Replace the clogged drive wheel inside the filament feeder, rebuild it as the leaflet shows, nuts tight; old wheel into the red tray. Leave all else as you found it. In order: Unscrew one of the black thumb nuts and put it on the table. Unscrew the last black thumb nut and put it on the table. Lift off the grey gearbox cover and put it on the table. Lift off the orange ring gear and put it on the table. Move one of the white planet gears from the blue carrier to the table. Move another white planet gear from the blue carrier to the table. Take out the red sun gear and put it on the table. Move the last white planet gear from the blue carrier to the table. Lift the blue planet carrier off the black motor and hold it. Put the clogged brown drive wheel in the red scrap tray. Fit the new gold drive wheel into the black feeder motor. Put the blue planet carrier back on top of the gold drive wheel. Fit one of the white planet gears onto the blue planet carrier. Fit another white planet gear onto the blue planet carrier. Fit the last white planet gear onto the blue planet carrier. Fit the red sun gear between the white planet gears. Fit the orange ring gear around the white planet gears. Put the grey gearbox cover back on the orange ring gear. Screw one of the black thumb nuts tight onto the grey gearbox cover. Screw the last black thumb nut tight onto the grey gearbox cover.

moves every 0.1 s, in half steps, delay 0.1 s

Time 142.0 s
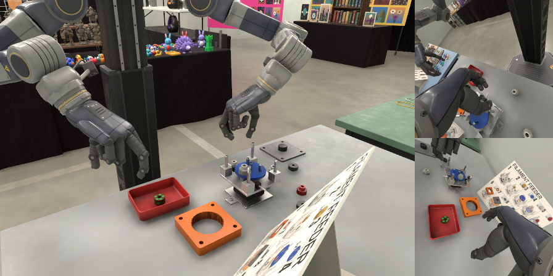C526 R457576375500600500597500477086t515496624i524597626m506598626r490540566l479539560e362544410 L522586433501600499600499509032t515477624i523430625m507429625r490460566l479460559e565535509

L497580546502484501500e476538558
L496576528500488500500e477534536
L499560513500492500500
L500540504500494500500
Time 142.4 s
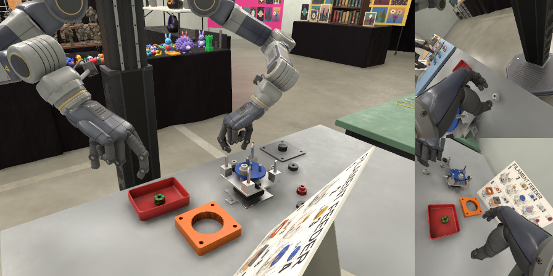C526 R457576375500600500597500477086t515496624i524597626m506598626r490540566l479539560e362544410 L521603442501600500598500520032t515477624i523430625m507429625r490460566l479460559e560543519

R499498502 L499520502500496500500
hold
L499500502
hold
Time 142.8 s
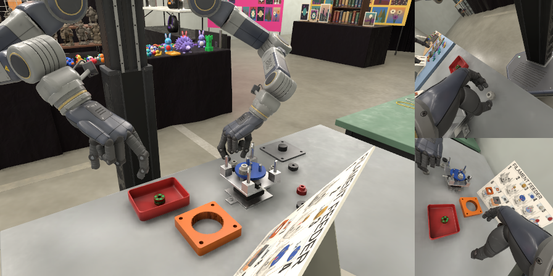C526 R457576375500600500597500477086t515496624i524597626m506598626r490540566l479539560e362544409 L521607442500600500597500523032t515477624i523430625m507429625r490460566l479460559e559544519

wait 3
L497512501
L497524501
L497526501
L499522502t500496500i500504500m500504500
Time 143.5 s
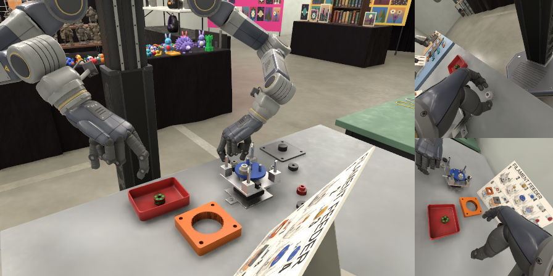C526 R457576375500600500597500477086t515496624i524597626m506598626r490540566l479539560e362544409 L521611442500600500597500523032t515477624i523430625m507429625r490460566l479460559e558546519

L499514502t500495500m500505500
L499506502i500505500m500505500
L499502502t500496500i500505500m500505500
Lt500496500i500505500m500505500
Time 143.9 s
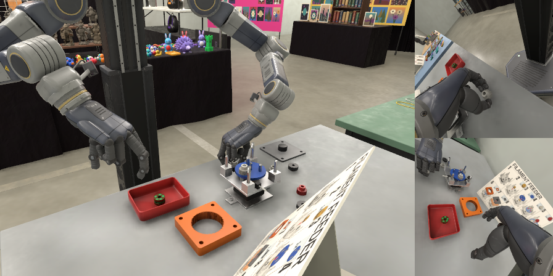C526 R457576375500600500597500477086t515496624i524597626m506598626r490540566l479539560e362544410 L521614442500600500597500523022t515472624i523435625m506435625r490460566l479460559e558547519

Lt500496500i500505500m500505500
Lt500501500i500505500m500502500
Lt500496499i500502499m500501499
Lt501490497i499503498m500503498r500499498l500500498
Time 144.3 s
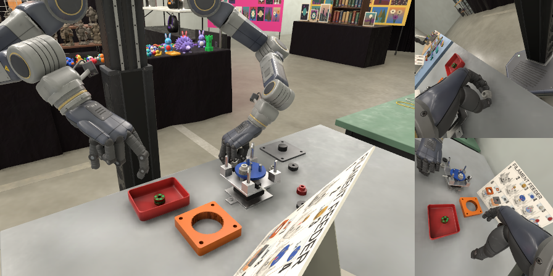C526 R457576375500600500597500477086t515496624i524597626m506598626r490540566l479539560e362544410 L521614442500600500597500523018t515472625i524439626m507438626r490460566l479460559e558547519

Lt501485496i499504498m499505498r500500497
L499496502l501500497
L499492502i499506499r500500497
L499482502i499507498m500506498r500500497l501499498
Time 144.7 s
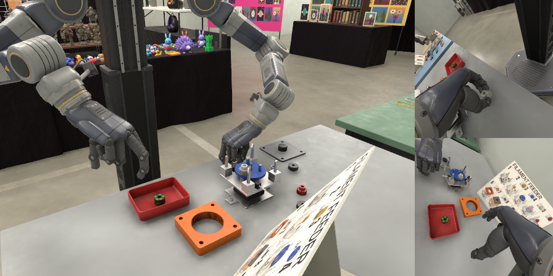C526 R457576375500600500597500477086t515496624i524597626m506598626r490540566l479539560e362544410 L521613442500600500597500523015t516468624i524438625m506438625r490460563l479460557e558547519

L500468500t500489497l500500498
L501442498r500500497l500500498e517474498
L501420494e525464493
L502410485i499506498r500499497l500499498e526462483
